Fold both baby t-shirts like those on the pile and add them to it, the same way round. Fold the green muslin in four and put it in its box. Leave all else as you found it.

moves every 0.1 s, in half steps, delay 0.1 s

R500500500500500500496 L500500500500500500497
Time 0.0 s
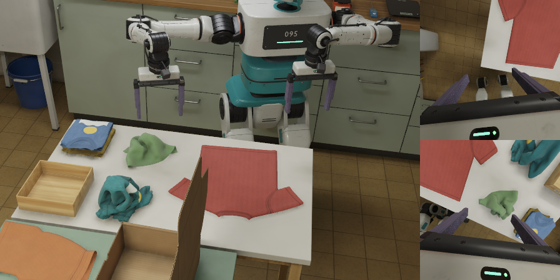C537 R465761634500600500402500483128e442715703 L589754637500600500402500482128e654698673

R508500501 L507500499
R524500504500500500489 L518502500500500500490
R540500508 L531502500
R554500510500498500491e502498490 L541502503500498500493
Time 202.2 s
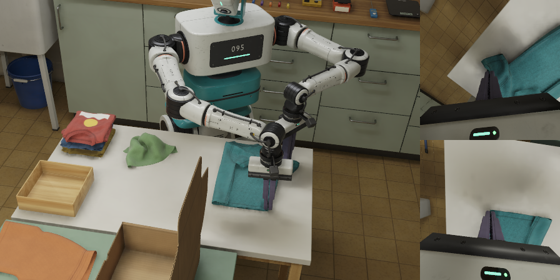C537 R553797564505600495402506516003e484726601 L575795622501600500425501434003e631725671

R496492501500500490500 L490478500500530500500
R494492499498500488500 L488480502502530499500
R494492499498500488500 L487480503502530499500
R494492502498500488500 L486482501500530500500
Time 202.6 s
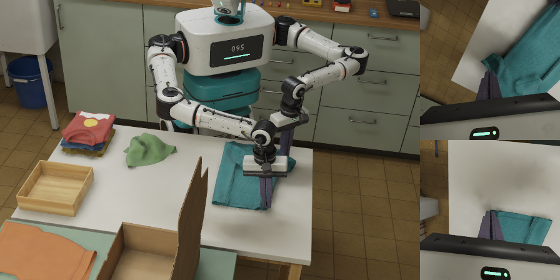C537 R552795564513599494402514516003e476726599 L572790623501600501412501452003e630723670

R494494502498498488500 L486482501500530500500
R493494501498498488500 L486482501500530497500
R494494499500500487500 L483482501500528497500
R493494501500500487500 L480484504500530500500
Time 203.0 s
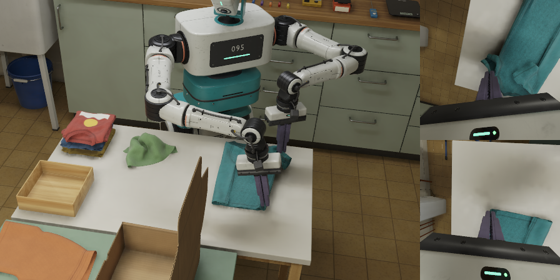C537 R551794564522597493404523515003e468727599 L569786623502600500404502474003e629721668

R491494502498500488500 L483488504500530500500e491488492
R491496502500500490500 L481490502502530499500e490488490
R493498501500500490500 L478490502502530499500e484492487
R493498501498500488500 L477492503500528500500e485494489
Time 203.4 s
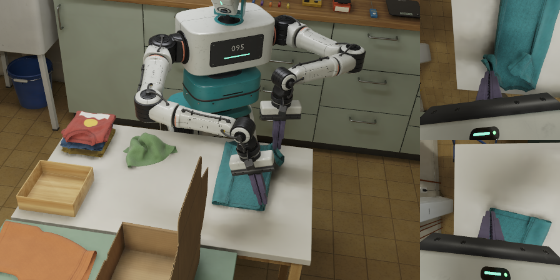C537 R549793565530595492406531515003e460728599 L565783624503600500400503496003e626719665

R490498500498500488500 L477494506500528500500
R490496500498500488500 L475494505500530500500
R490500503498500488500 L477496503502530499500
R490500503498500488500e462502508 L476496502502530499500
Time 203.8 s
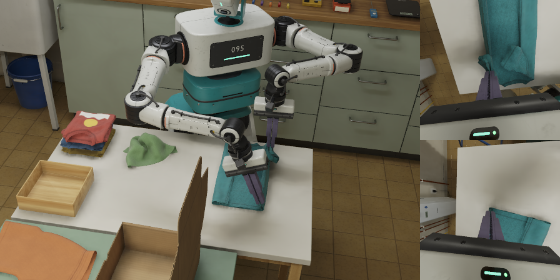C537 R547792565539592490409540515003e453730600 L559782625503600500402503519003e623718663

R490500500498500488500 L474498503500530500500
R490500500498500488500 L475502505500530500500
R491502502498498488500 L477504503502530499500
R491500502498500488500 L476506502502528499500
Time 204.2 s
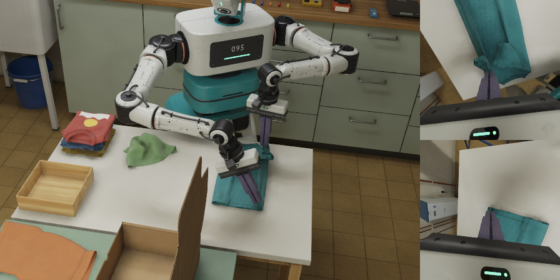C537 R545792565546588489413548514003e445732602 L554782626503600500409503541003e619717660

R490502500498500488500 L475508505500528500500
R490504500498500488500 L477508503500530500500
R491504502498500488500 L477510503502530499500
R491506502498500488500 L478512505502530499500
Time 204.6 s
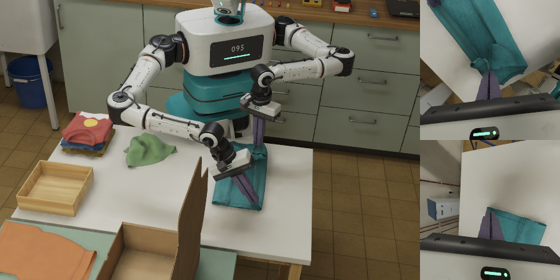C537 R543793566554583487418555513003e439734604 L549783626504600499420504560003e615718658

R490504500498498488500 L480514504502530499500
R491504502498498488500 L481516502500530500500
R488504502500500487500 L481518502500528500500
R488506502500500487500 L483522504502528499500
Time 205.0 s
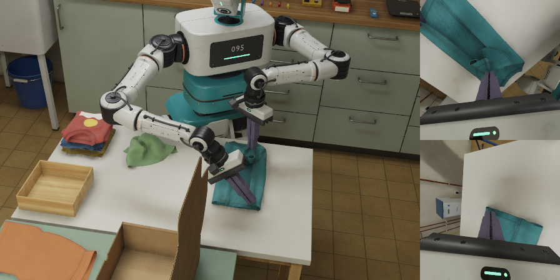C537 R541794566561578487423563511003e433736607 L544787627505600499436504577003e612720656

R490506500498500488500 L484524503502528499500
R490506500498500491500 L486522501500526500500
R491504502499500493500 L488518502500520500500
R493502501498500494500 L491514502500514500500
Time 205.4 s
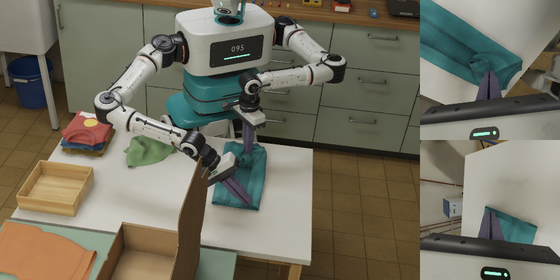C537 R539795566567573486428569511003e427738610 L541792628505600499452503588003e609723654

L496508501500508500500
R500502500
hold
hold
R500498500503500503504 L500500500500500500504
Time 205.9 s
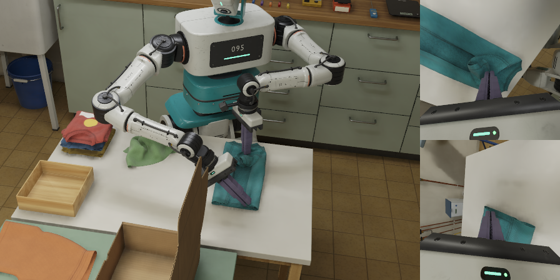C537 R538795566569571485429570510003e426739611 L540793628505600499457503590003e608724654

R500494503502500506507 L500500500500500500507
R500492503502500512500 L498500501
R500494503503500516504 L500500503500500500511
R498494501503502516500 L498500504
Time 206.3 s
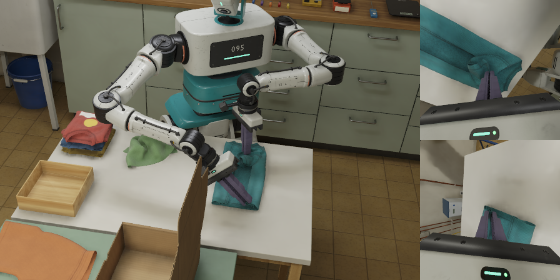C537 R538794567565575486426566511010e427737610 L540793628505600499457503590003e607724654

R496496501504502517503 L498500504500500500503
R493496501502500519500 L497500505
R492498499502500519503 L498500507500500500503
R493500501502500519500 L498500507
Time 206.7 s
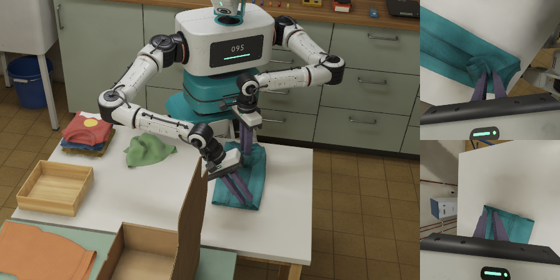C537 R537793567555583488418556513016e432735607 L540793629505600499457503590017e607724654

R491500502502500519500 L497500505
R490498500502500519500 L495500507
R488500502502500519500 L495500509
R488500502504500517500 L495500509e496494498
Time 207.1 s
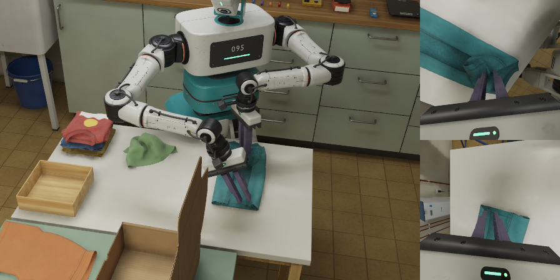C537 R535793567542590490411544514019e437732604 L539793631505600499457503590020e607724653

R487502503504500517500 L495500509e496494498
R486502501501500517500 L496498511e500498500
R487502503501500514500 L496498511e496498498
R488500502502502512500e512488495 L496500508
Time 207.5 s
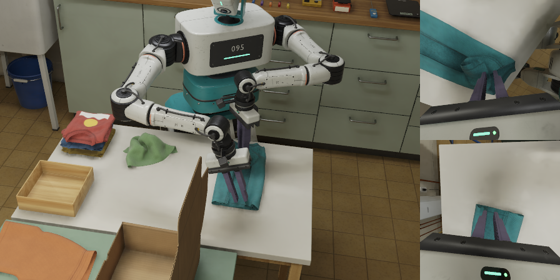C537 R532794568530595492406531515019e442729602 L538793633505600499457503590020e607723653

R490502500500500510500 L497500505
R496500501499500506500
R498502501
hold
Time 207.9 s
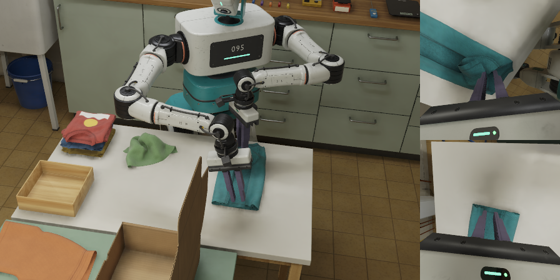C537 R530794568524597492404524516019e445727601 L537793634505600499457503590020e607723653

hold
R496488501500494503503 L500488503500500500503
R490474500499488506505 L498474504500500500505
R487460503498484507500 L498462504
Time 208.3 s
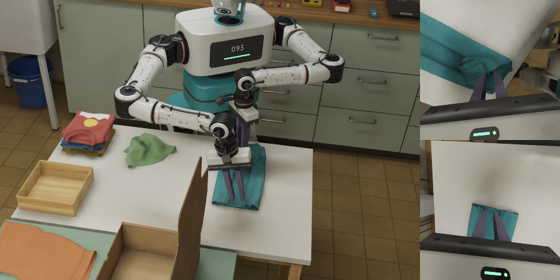C537 R530792568522597493404523513019e445727601 L537791634505600499457503590020e607722653

R486454501498480510507 L497458503500500500507
R490462500498474510500 L500464500
R496474501496472508500 L503474497501502502500
R500482503496472508500 L507484496501502504500
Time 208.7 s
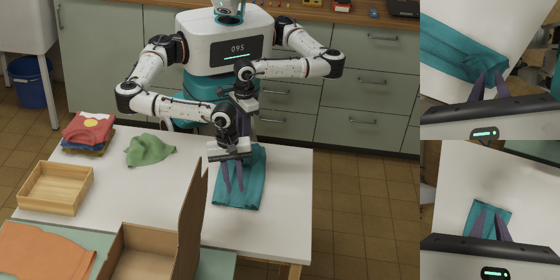C537 R527784569517598494402517496026e446723601 L537783635505600499457503590027e606718653

R503484503497472505500 L512486493501502504500
R505488503497470505500 L518488490501504504500
R505490503497470505500 L523490487501504504500
R509490505497470505500 L530492483501502504500
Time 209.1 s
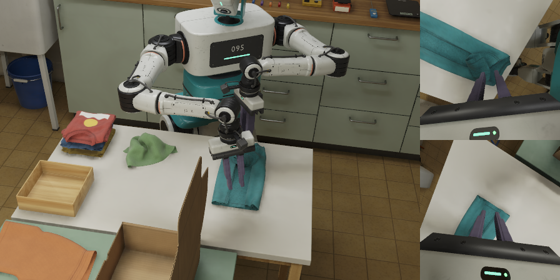C537 R528780569514599495404512474026e449721600 L540780633502600500460501592027e610717655

R511490507497472505500e514484499 L535492479501502504500
R514492507497472505500 L539492475501504504500
R518494506495470504500 L542494473501504504500
R522496508495470504500 L547496469501502504500
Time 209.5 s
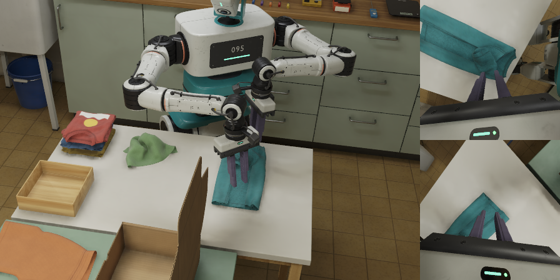C537 R530778571511599495412507453026e452718599 L548778628498600501462499592027e616718658

R525496508497472505500 L550496467501504504500
R526496507497474505500 L553498467500504503500e526500520
R529498507497476505500 L551500468500502503500e522496518
R525500505497480503500 L541500471500502503500
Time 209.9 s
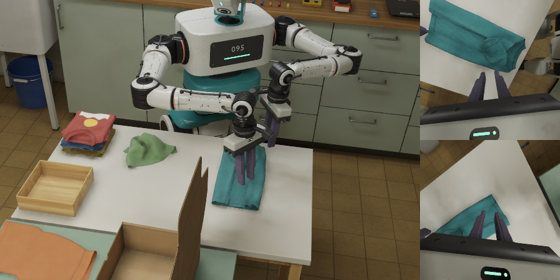C537 R536777572508599494424503435026e458717599 L559777621495600501464497593027e623719663

R519500505497486503500 L531498477
R510498502498492501500 L517498489498500501500
L506500498
hold
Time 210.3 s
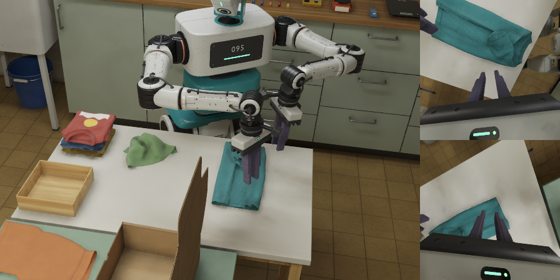C537 R539777573507600494430500428026e463717599 L565777617493600501465496594027e625719665

hold
B500500496
B500500485
B500500470
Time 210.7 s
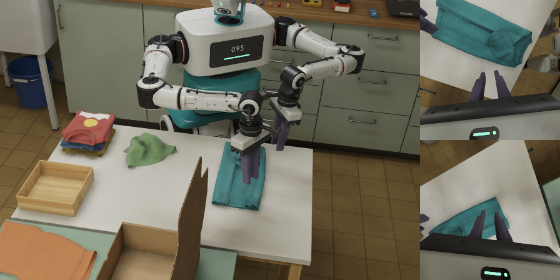C537 R538777573507600494429500429026e462717599 L564777617493600501466497594027e625719665

B500500455
R497500500 L496500498 B500500443
R497500500 B500500435
B500500431
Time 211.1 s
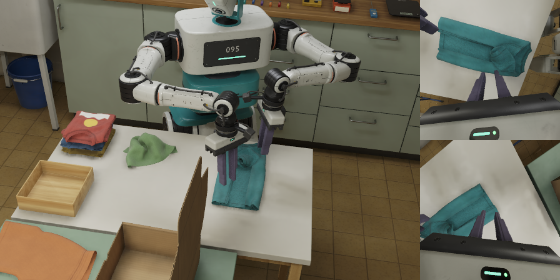C537 R517777571506600493420500440026e448717606 L549777610493600502480497598027e618719651

R500500500500502500500 B500500431
B500500435
R500500500500500500500 B500500443
B500500454
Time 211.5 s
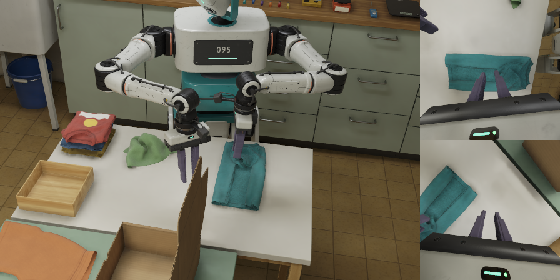C537 R488777573505600491409501459026e428717622 L527777606494600504500496600027e603719631

B500500468
R503500500 L503500500 B500500483
R504500499 L504500499
hold
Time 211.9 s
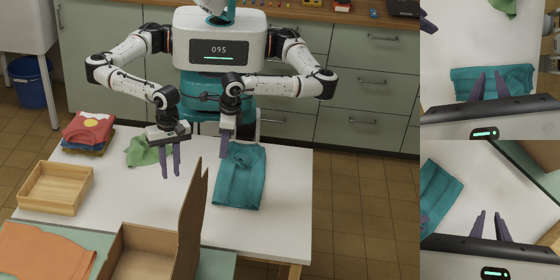C537 R477777576504600491406501466026e419717632 L519777605495600504508497600027e594719622

hold
hold
R500500500 L502500499
R507500499500494500500 L510500497
R514500499502486499503 L521500493500502500503
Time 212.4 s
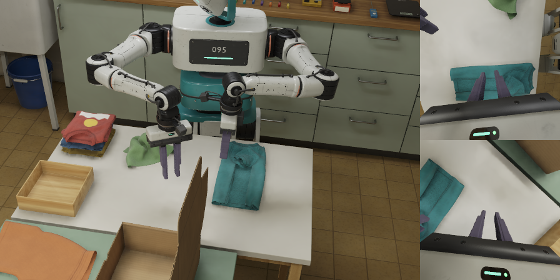C537 R478777576504600491406501466026e419717632 L519777605494600504508497600027e595719622

R520500496502480499500 L530500489500502503500
R525500495500474497500 L536502484500502503500
R530502496500470497500 L538502477501504502500
R535502495502468499500 L538502471501504502500
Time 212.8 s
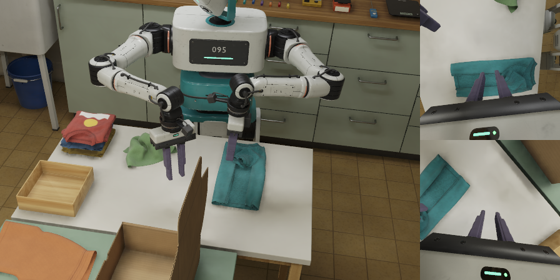C537 R482777575506600493412502453029e422718630 L525778602493600504510497599030e600720624

R536502494502468499500 L537502470500502503500
R537502495500468497500 L535502466500504503500
R537504495500468497500 L529502463
R537504495500468497500 L528504462500502503500
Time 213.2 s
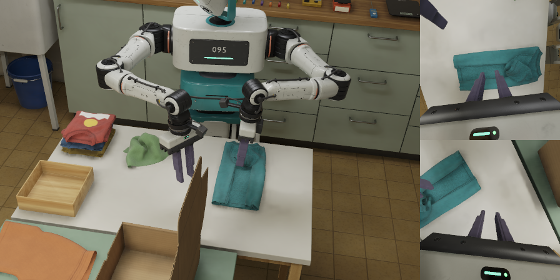C537 R490778574509599496426504433029e429719628 L533778595491600505513496599030e605722626

R539504494500468497500 L525506458500504503500
R539506494500468497500 L523506458
R539506494502468499500 L517506458498504501500
R541506493502468499500 L514506455500504503500
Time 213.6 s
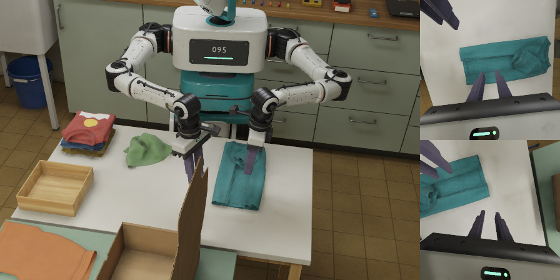C537 R498779572512599499445506417029e437720625 L539779587490599505515496599030e606722626

R546510490500468497500 L512512446504502502500e475496489
R551518489502470496500 L510518437504500499500
R551528489503472497500 L504526429504500499500
R546538490503472497500 L501536432506500498500
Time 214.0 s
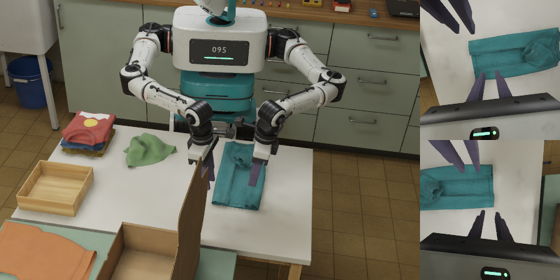C537 R508781570513599504467508406029e449721624 L541782575489599508517494598030e600722624

R532544492502478499500 L500544453504500499500
R515544496502486499500 L499546477502500499500
R504542499499492498500 L501542492
R502536499e499510498 L499536498
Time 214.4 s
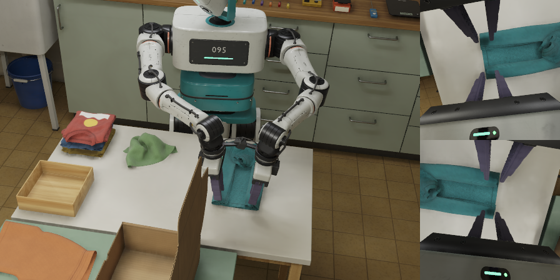C537 R515790569514599509483511402029e462726624 L541790565489599513517489598030e587726621

R500520500e500502497 L500522500
L500508500500500500500
R500500500 L500502500
hold
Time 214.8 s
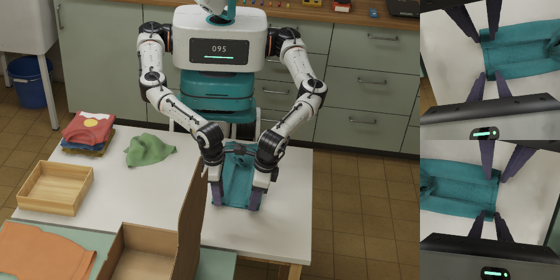C537 R515795569514599508484510402029e461727624 L542795564490599512517490598030e587728621

hold
R500504500 L500502500
R501508502 L498508501
R501510502 L498512501
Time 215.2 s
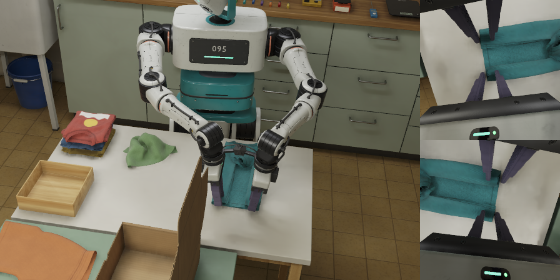C537 R515796569514599508484510402029e461727624 L541796564490599512517490598030e587728621

R500508500 L498510501
R500506500 L498508501
R500504500
R503504500
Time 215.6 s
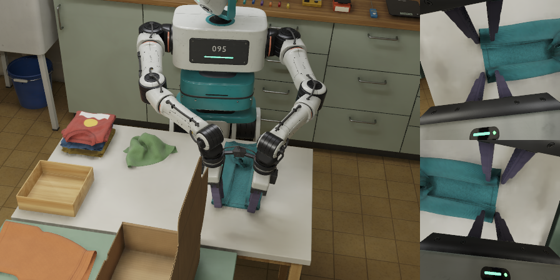C537 R515797569514599508484510402029e461728624 L541798565490599512517489598030e587729621

R503506500500500500493 L500504500500500500495
R500506500
L500506500
hold
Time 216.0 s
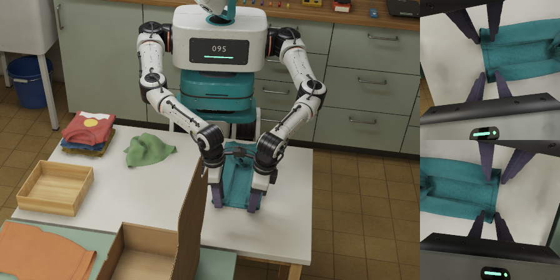C537 R516798569514599508484510402026e462728624 L541798565490599512517490598030e587729621

R500504500501500502496 L500506500500500500493
L501506502
R501506502500500500494 L501506502500500500495
L501506504
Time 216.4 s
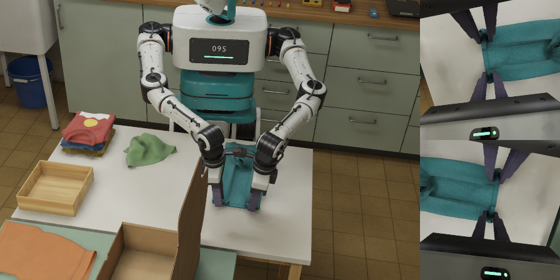C537 R516798569513599509484511402019e462728624 L541798565490599512517490598018e587729621

R500506503500500500496 L501508504500500500496
R501506504 L501506504
R501506504500500500497 L501506504500500500497
R499506506
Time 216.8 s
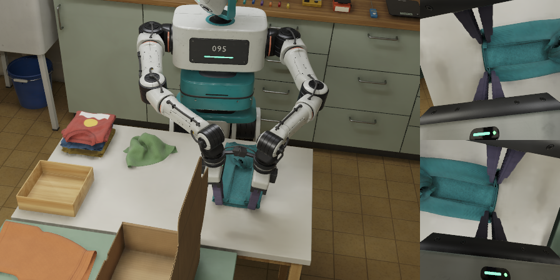C537 R516798570514599508484510402010e461728624 L541798566490599512517490598009e588729621

R499506506 L503508503
L502508506
R501506504 L502508506
R499506506 L502508506
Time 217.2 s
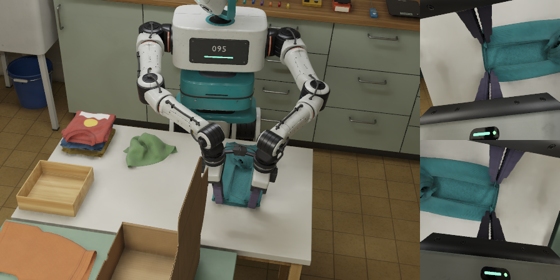C537 R516797571514599508484510402005e460729624 L541798566490599512517490598005e589729621

R499506506 L502508506
R501506504 L502508506
hold
L501510502
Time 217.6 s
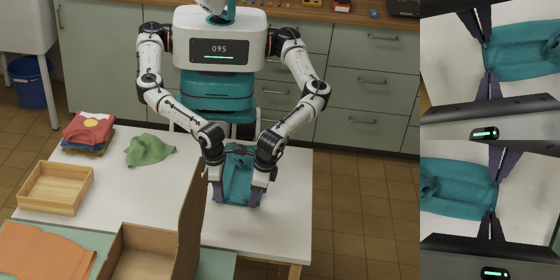C537 R516797571514599508484510402005e459729624 L541798567490599511517490598005e590730622

L501510502
hold
hold
R501496504498500501500 L503500503500500500500
R501486507496500501500 L504488507496500501500
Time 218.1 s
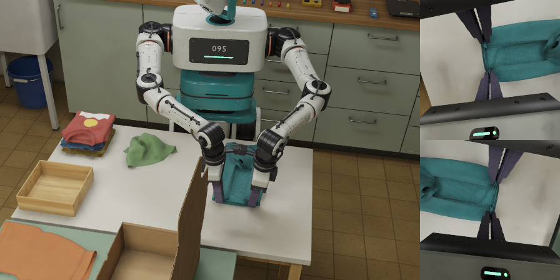C537 R516797572514599508484510402005e459729624 L541798567490599511517490598005e590730622

R499472508493500501500 L505474509493500501500
R500460510490500500500 L503460510490500500500
R501454514488502502500 L503454513488500502500
R502452519488502502500 L504452517488498502500
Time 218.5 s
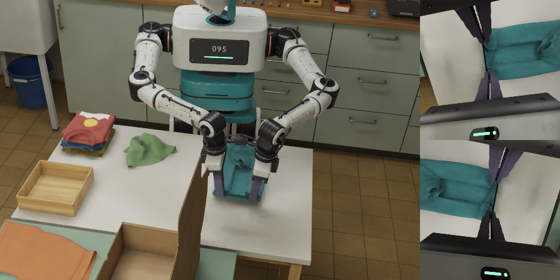C537 R516791574513599501484503401004e453726624 L542791569489599505517497598004e597728623

R502454522488500502500 L505452522490498503500
R502454524488500502500 L505454525490500503500
R503458529491500502500 L506458529491500502500
R504460530491500502500 L505460532493500501500
